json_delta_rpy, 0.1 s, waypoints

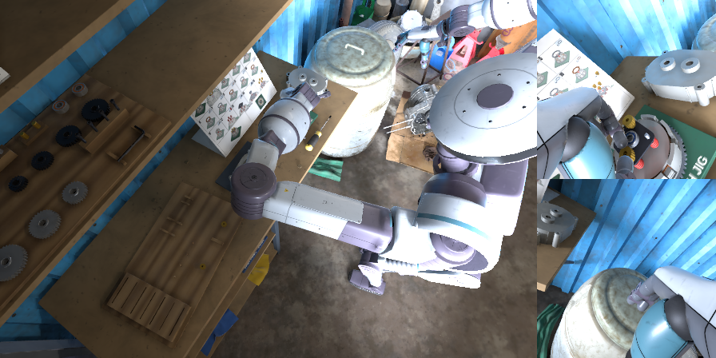R 299 -653 152, 0 0 -100, 94 -35 0, 119, tips 21 -14 152, 30 130 154, 6 130 155. L 660 -206 97, 1 2 -100, -82 58 0, 4, tips 24 -41 133, 27 -75 135, 9 -54 87. Base. Camera 324 556 1185, 23 -37 -90, -89 -44 -5

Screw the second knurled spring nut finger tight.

{"right": {"position": {"x": 0.0, "y": 0.1, "z": -0.3}, "rotation": {"roll": 0.0, "pitch": 0.1, "yaw": 0.0}, "thumb": {"thumb_x": -0.1, "thumb_y": 0.1, "thumb_z": 0.0}}, "left": {"position": {"x": 0.4, "y": -1.3, "z": -1.9}, "rotation": {"roll": -1.2, "pitch": 0.8, "yaw": -24.5}, "grip": 0.01, "thumb": {"thumb_x": 0.9, "thumb_y": -3.3, "thumb_z": -1.2}, "index": {"index_x": 0.7, "index_y": 4.0, "index_z": -1.5}, "middle": {"middle_x": 0.0, "middle_y": 0.0, "middle_z": 0.3}}, "base": {"forward": -0.1, "left": -0.7, "turn_left": 0.0}}
